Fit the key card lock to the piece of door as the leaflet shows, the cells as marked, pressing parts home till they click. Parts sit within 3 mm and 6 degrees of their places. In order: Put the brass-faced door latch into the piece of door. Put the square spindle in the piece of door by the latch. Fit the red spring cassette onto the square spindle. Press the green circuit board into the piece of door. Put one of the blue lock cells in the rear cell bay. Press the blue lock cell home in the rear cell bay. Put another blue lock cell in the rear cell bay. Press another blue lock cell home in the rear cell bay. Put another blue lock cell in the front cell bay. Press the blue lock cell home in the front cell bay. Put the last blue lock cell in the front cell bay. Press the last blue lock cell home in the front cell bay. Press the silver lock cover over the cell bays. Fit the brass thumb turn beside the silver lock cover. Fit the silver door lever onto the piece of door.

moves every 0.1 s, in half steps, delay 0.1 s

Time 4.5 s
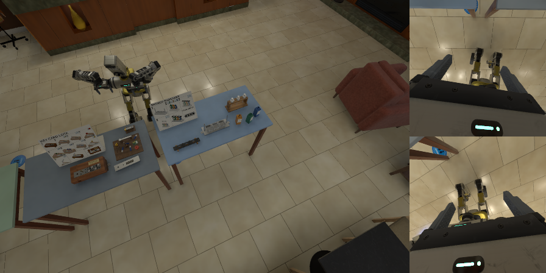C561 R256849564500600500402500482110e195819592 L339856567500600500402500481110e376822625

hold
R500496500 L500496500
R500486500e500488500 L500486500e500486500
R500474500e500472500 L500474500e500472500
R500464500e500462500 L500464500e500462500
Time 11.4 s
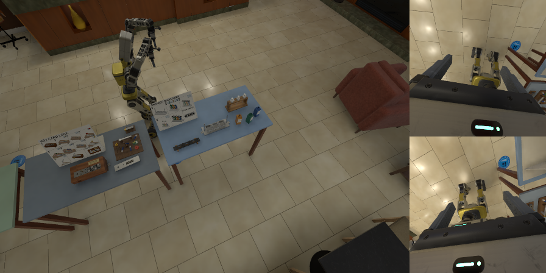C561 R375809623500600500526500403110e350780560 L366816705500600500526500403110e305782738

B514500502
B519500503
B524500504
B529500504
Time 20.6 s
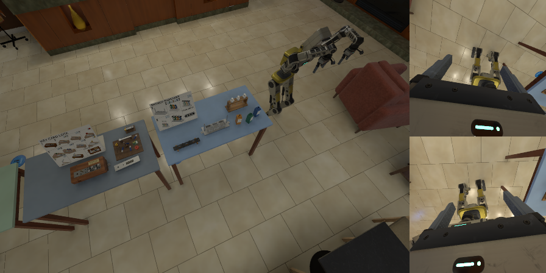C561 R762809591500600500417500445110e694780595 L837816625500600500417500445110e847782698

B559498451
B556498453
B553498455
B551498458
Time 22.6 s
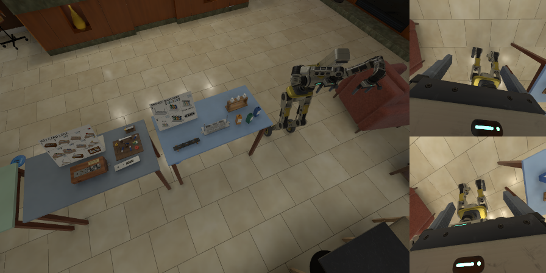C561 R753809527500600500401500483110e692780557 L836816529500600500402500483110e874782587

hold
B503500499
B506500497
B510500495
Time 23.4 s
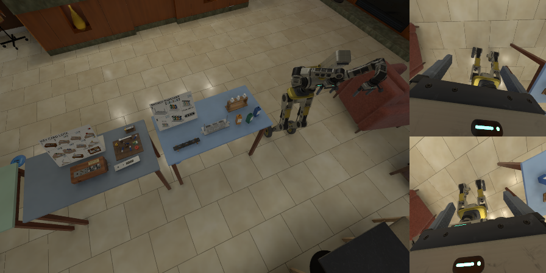C561 R753809521500600500401500485110e692780553 L835816521500600500401500485110e875782579

B526500488
B529499487
B533499485
B536499484
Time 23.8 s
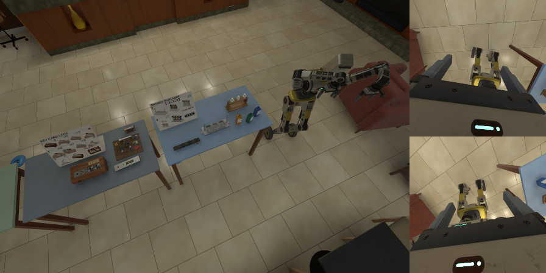C561 R751809510500600500401500489110e692780545 L834816507500600500401500489110e875782565

B538500483
B541500481
B544499480
B547499479
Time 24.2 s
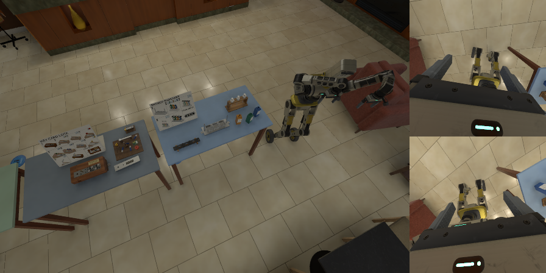C561 R748809493500600500400500495110e691780529 L830816484500600500400500495110e875782537

B550499478
B553499476
B555499475
B557498474
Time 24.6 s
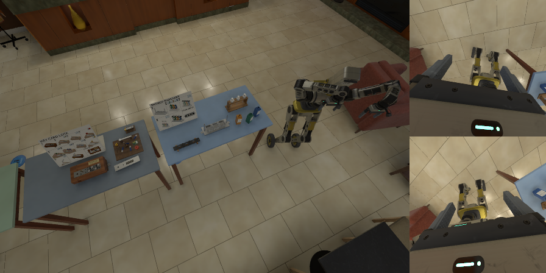C561 R743809475500600500400500501110e689780517 L825816462500600500400500501110e873782515

B559498473
B561498472
B563499471
B566499471
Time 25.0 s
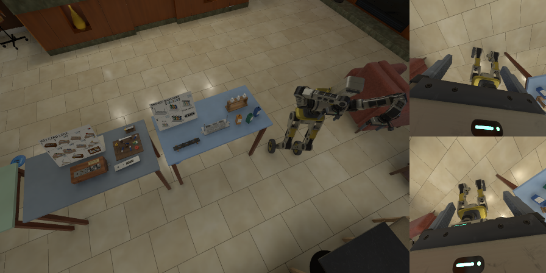C561 R735809452500600500400500509110e685780499 L816816432500600500400500509110e869782482

B567498470
B569498469
B570498468
B571498468
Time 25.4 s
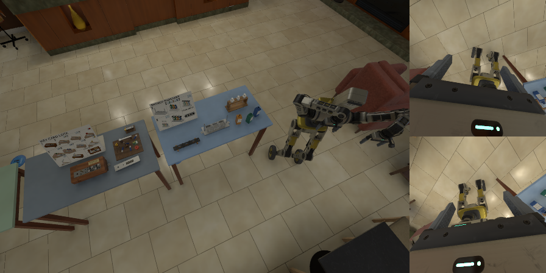C561 R723809424500600500402500520110e677780473 L801816395500600500402500520110e857782435

B572498467
R498500501 L498500501 B574498467
B575497466
B575497466
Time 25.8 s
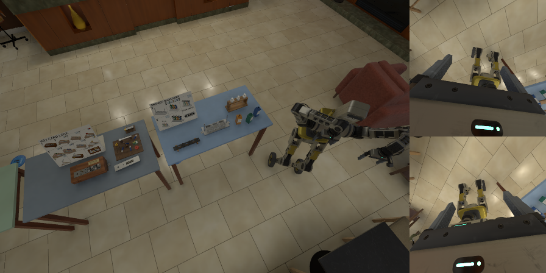C561 R711809401500600500404500528110e670780457 L786816366500600500404500528110e847782406

B575498466
B576498466
B576498465
B576497465
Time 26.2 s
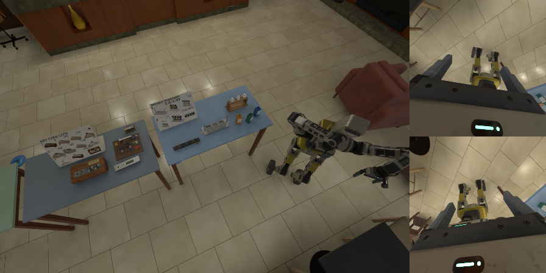C561 R693809376500600500408500538110e659780436 L764816333500600500408500538110e829782367

B576497466
B576498466
B576498466
B575498466
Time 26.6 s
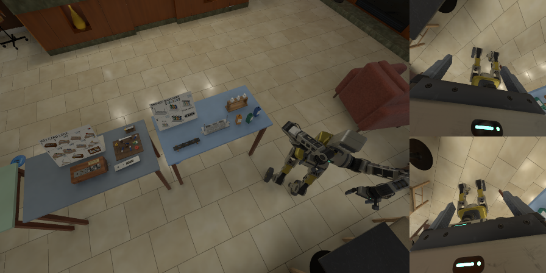C561 R673809353500600500412500548110e645780416 L739816303500600500412500548110e807782329

B575498466
B574498466
B573497467
B571497468
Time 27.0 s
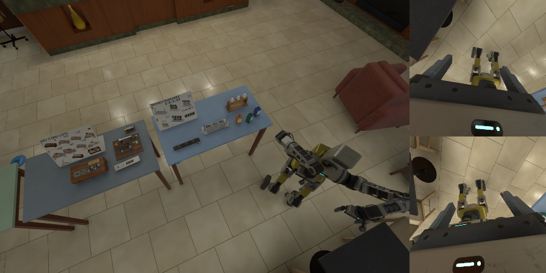C561 R651809332500600500418500557110e630780398 L711816276500600500417500557110e782782295

B570498469
B568499469
B567498469
B566498470
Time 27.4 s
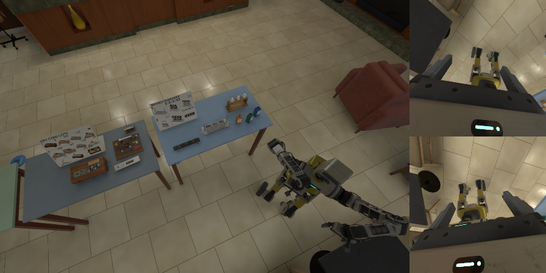C561 R629809315500600500423500564110e614780383 L683816253500600500423500564110e755782265

B564498471
B561499472
B559499473
B557499474
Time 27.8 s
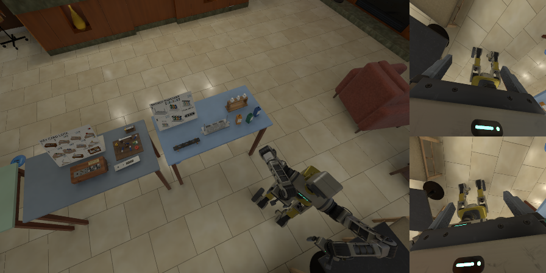C561 R607809302500600500429500571110e598780370 L656816235500600500429500571110e728782240

B555498475
B553499477
B550499478
B547499479
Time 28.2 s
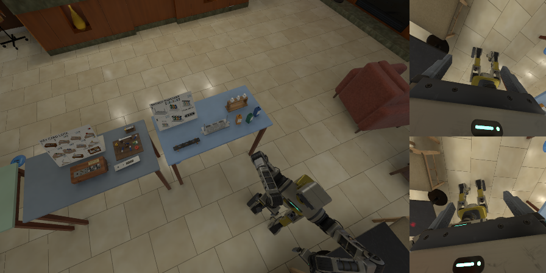C561 R587809292500600500435500576110e583780361 L632816222500600500435500576110e704782221

B545499479
B542499481
B539500482
R502500499 B536500484
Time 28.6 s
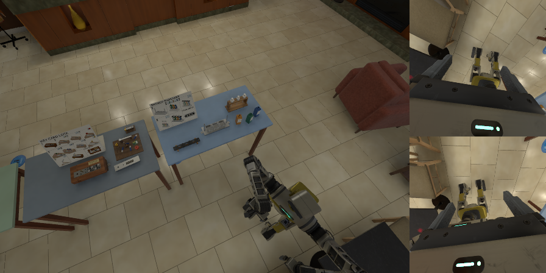C561 R571809285500600500439500580110e571780353 L611817212500600500439500579110e682782207

B533500485
B529499487
B526499488
B523500490
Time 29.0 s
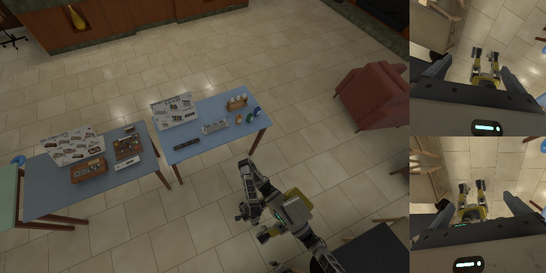C561 R559809280500600500443500582110e562780348 L596817206500600500443500582110e666782197

B520500491
B516500492
B513500494
B510500496
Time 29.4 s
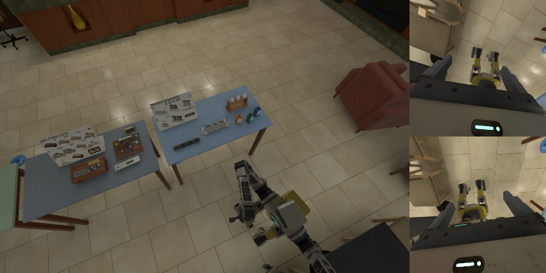C561 R552809278500600500445500584110e555780345 L586816203500600500445500584110e654782191

B506500497
B503500499
hold
hold
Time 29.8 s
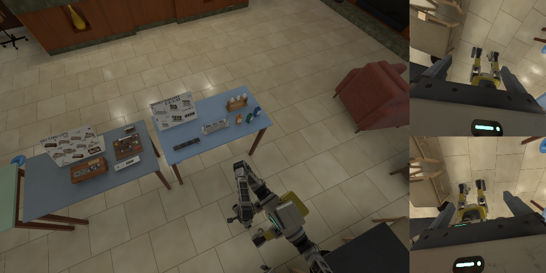C561 R550809277500600500446500584110e554780345 L584816202500600500446500584110e652782189

hold
hold
B503500499
B507500497
B511500494
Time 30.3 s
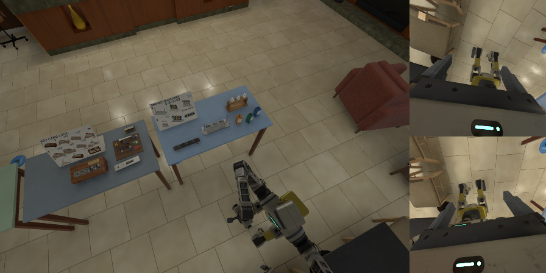C561 R550809277500600500446500584110e553780345 L583816202500600500446500584110e651782189

B514500492
B518500491
B521500489
B525500487
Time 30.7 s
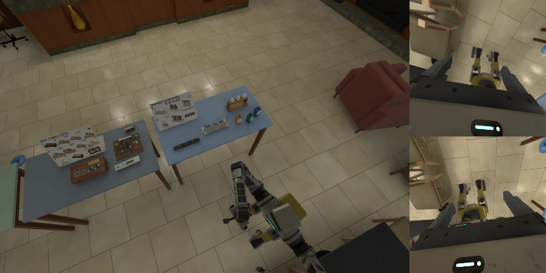C561 R543809275500600500448500586110e548780343 L574816199500600500448500586110e642782184

B529499485
B532499483
B535499481
B539499479
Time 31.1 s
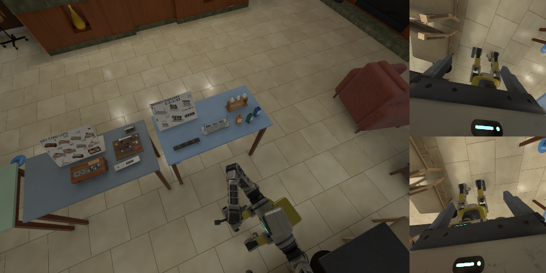C561 R530809273500600500453500588110e539780340 L558816195500600500453500588110e625782177

B542499478
B545499476
L498500501 B548499475
B551499473
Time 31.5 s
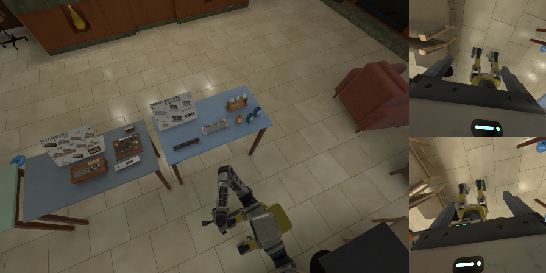C561 R515809271500600500458500591110e530780338 L538816191500600500458500591110e607782170

B553499472
B556499470
B559498469
B561498468
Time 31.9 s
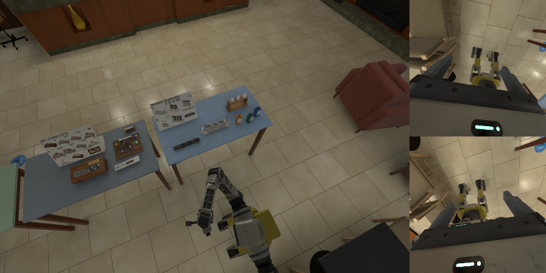C561 R491809269500600500468500595110e510780334 L505816188500600500468500595110e568782159

B563498467
R501500502 B565498465
B567498464
B569498463
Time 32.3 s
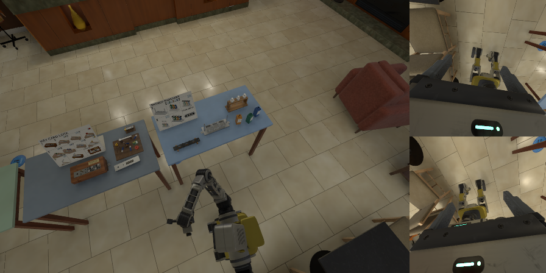C561 R465809271500600500478500597110e491780333 L471816188500600500478500597110e530782153

B571498463
B572497462
B573497462
B573497461
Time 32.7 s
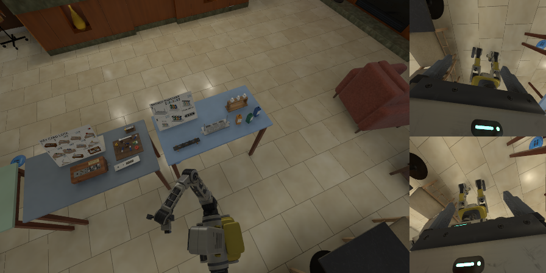C561 R440809274500600500488500599110e475780333 L437816191500600500488500599110e499782151

B574497461
B575497460
B576498460
B576498460
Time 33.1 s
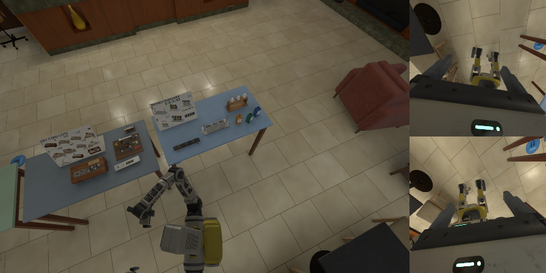C561 R407809283500600500501500600110e448780337 L394816201500600500501500600110e443782153

B576497460
B576497460
B576497460
B575497460
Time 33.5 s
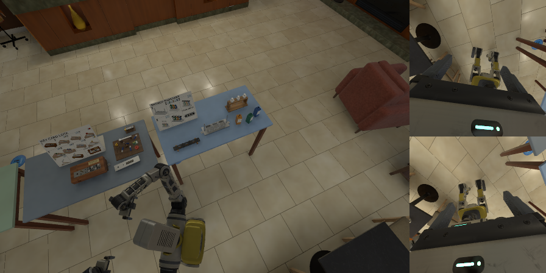C561 R379809294500600500513500599110e426780344 L356816215500600500513500599110e399782161

B574497460
B573498461
B572498462
B571497463
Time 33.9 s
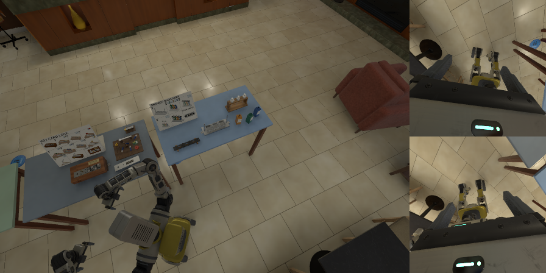C561 R357809307500600500524500597110e410780350 L325816231500600500524500597110e368782171

B570497463
B568498464
B566498465
B565498466
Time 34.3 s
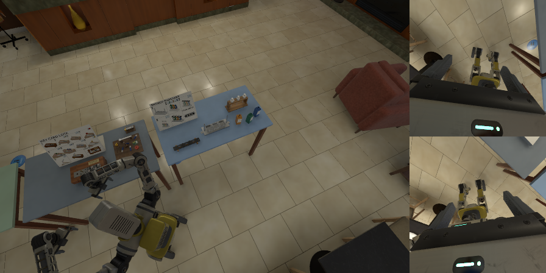C561 R331809325500600500536500593110e388780362 L290816253500600500535500593110e321782191

B563498467
B560498468
B557499469
B555499471
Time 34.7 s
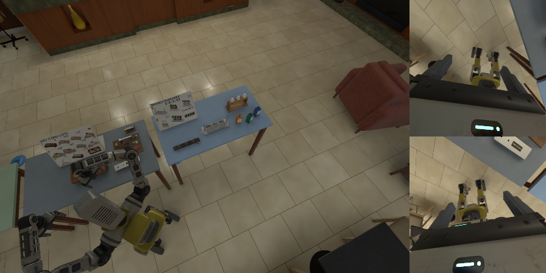C561 R313809341500600500545500590110e373780373 L266816274500600500545500590110e290782209

B553499472
B550498474
B547499475
B544499477
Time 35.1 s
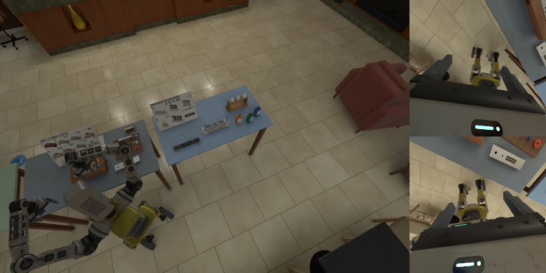C561 R300809356500600500552500586110e362780383 L247816293500600500552500586110e265782226

B540499478
B537499480
B534500482
R499500498 L501500497 B531500484
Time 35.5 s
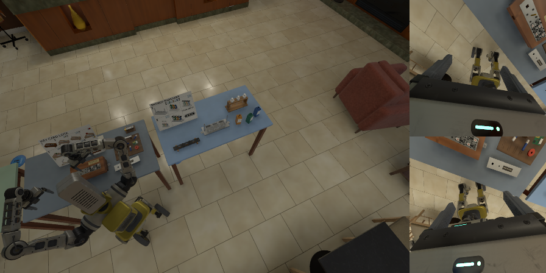C561 R291809367500600500556500583110e356780389 L235816306500600500556500583110e251782237

B527500486
B523500488
B520500489
B516499491
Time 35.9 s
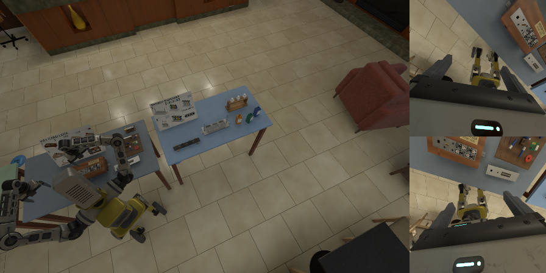C561 R284809376500600500560500580110e349780396 L225816318500600500560500580110e237782249

B512500494
B509500496
B505500497
hold
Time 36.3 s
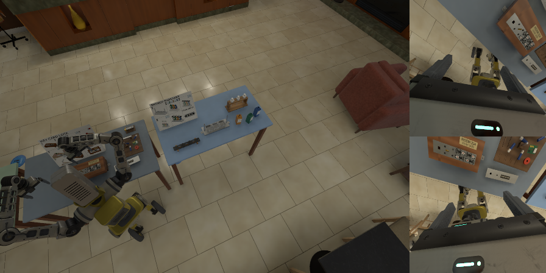C561 R282809378500600500561500579110e347780398 L222816321500600500561500579110e233782253

hold
hold
hold
hold
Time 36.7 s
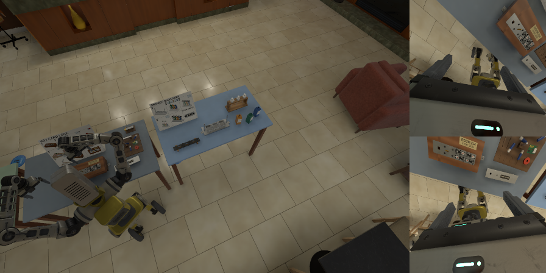C561 R282809379500600500561500579110e347780398 L223816322500600500561500579110e233782253

hold
hold
B503500500
B513500500
B525500500
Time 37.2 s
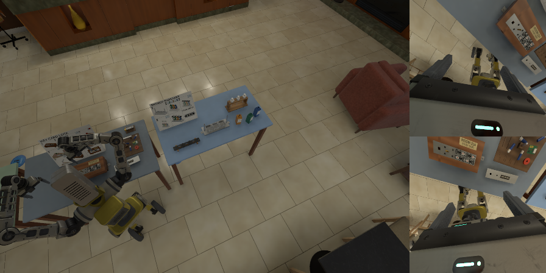C561 R281809379500600500561500579110e346780399 L222816322500600501561500579110e231782255

B530500500
B523500500
hold
hold
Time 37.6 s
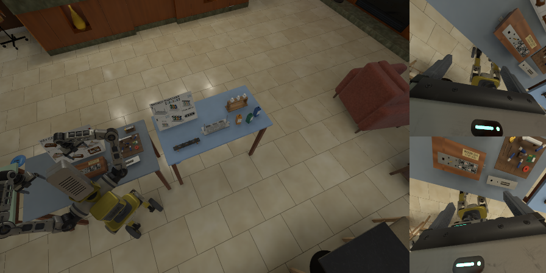C561 R272810386500600500561500579110e338780405 L213817329500600500561500579110e224782260

hold
hold
hold
hold
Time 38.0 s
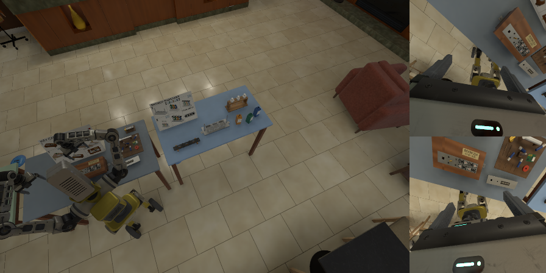C561 R274809385500600500561500579110e339780404 L214817328500600500561500579110e225782260

hold
R503516522500512500496 L481510488500496500500e480518490
R508536546500526500489 L460524476500490500500e469532479
R510554566500538500500 L438536462500486500500e468538469
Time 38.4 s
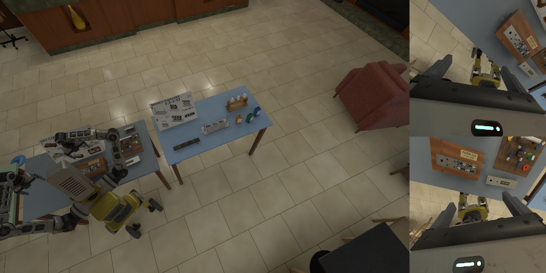C561 R274812389500600500566500575099e339780405 L211818326500600500559500580110e223783259

R516566581500546500493e528546550 L427544454500484500500e463548462
R518572589500550500500 L421546449500482500500e465550461
R518574593500550500492 L422544453500482500500
R517572591502550499500e525556542 L440534462498486501500
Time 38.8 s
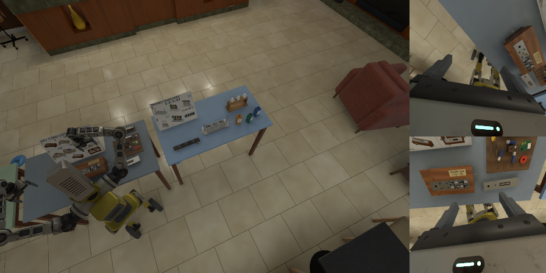C561 R278828409500600500590500544084e347791416 L193828315500600501547499588110e214796250

R517572591500552500493e520564544 L462522475498492501500
R518574593500552500500 L482510489
R517572591502550499493
R518572589502550499500e517548524 L499500498501500502500
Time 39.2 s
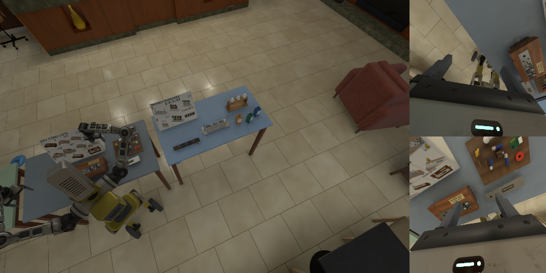C561 R281842427500600499599500511070e351801423 L188831312500600500544500590110e213798248

R517572591500552500492e512550523
R518574593500552500500e509546520
R517572591503550501493e505546520
R516572590503550501500e500544517
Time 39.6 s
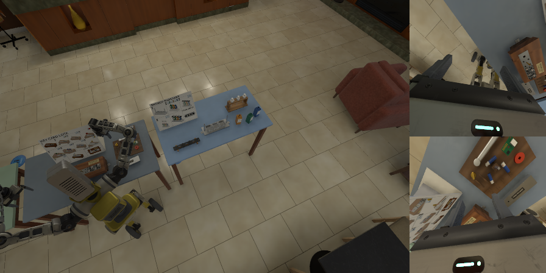C561 R285858447500600499596499472055e353811428 L188831312500600500544500590110e213798248

R514572590502552499493e491542516
R515572592502552499500
R515570592501550502492e481532513
R517572591501550502500e471532514
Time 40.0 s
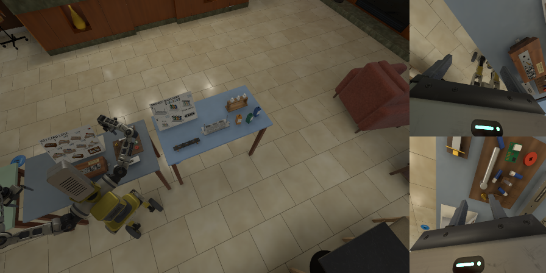C561 R289876469500600499575499434040e351822432 L188831312500600500544500590110e213798248

R515572592502550499494
R513570591502550499500
R512566583503546501500
R507556557503532501500
